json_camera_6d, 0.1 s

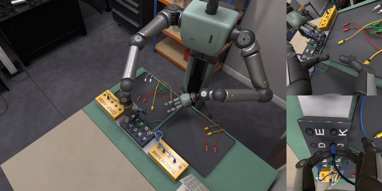R -53 156 1367, 23 67 71, 63 -65 41, 8, tips 0 -15 129, 23 77 145, 0 10 131, -23 78 145. L 171 51 1386, -84 24 48, 41 -30 86, 23, tips 0 21 129, 23 -102 129, 0 -19 130, -23 -103 129. Base. Camera 1271, -1 -59 -81
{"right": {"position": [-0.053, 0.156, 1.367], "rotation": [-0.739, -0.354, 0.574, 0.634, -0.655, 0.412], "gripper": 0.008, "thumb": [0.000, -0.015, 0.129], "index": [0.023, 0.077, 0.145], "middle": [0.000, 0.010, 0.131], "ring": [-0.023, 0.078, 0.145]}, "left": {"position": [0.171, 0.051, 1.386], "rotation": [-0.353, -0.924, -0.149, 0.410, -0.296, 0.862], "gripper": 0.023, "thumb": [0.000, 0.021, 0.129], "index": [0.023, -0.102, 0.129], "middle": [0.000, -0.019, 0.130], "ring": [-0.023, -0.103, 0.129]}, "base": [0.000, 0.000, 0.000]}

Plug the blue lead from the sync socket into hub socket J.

{"right": {"position": [-0.053, 0.158, 1.371], "rotation": [-0.739, -0.354, 0.573, 0.633, -0.655, 0.413], "gripper": 0.000, "thumb": [0.000, 0.003, 0.117], "index": [0.023, 0.078, 0.145], "middle": [0.000, -0.018, 0.108], "ring": [-0.023, 0.078, 0.145]}, "left": {"position": [0.171, 0.051, 1.386], "rotation": [-0.354, -0.923, -0.150, 0.411, -0.297, 0.862], "gripper": 0.022, "thumb": [0.000, 0.021, 0.129], "index": [0.023, -0.103, 0.130], "middle": [0.000, -0.019, 0.130], "ring": [-0.023, -0.102, 0.130]}, "base": [0.000, 0.000, 0.000]}
